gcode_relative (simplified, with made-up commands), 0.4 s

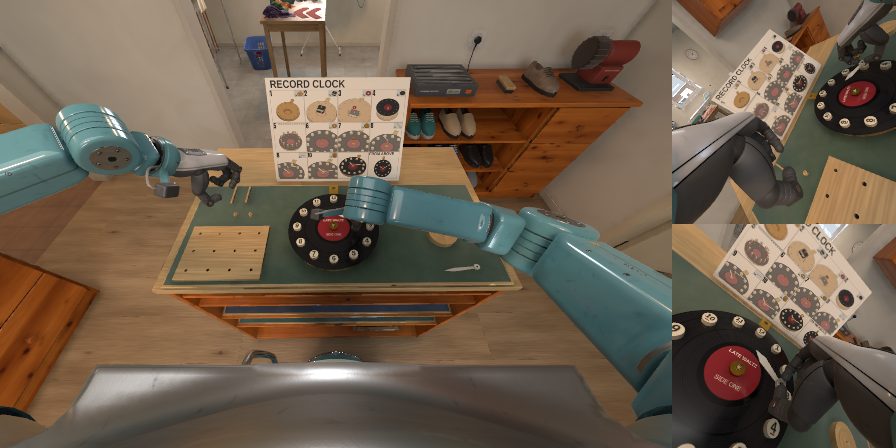R 458 -53 85, -1 -1 -100, 99 -17 -1, 3, tips 18 34 106, 18 58 108, 6 44 65. L 466 246 176, 0 0 -100, -87 49 0, 15, tips 17 -26 106, 17 -68 108, 6 -44 74. Base. Head 0 55. Camera 122 0 550, 57 0 -82, 0 -100 0

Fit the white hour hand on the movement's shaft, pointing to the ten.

T1 G91 G1 X11.9 Y48.5 Z-14.5 A0.0 B0.0 C0.0 S0.5
T2 G91 G1 X0.0 Y0.0 Z0.0 A0.0 B0.0 C0.0 S15.2
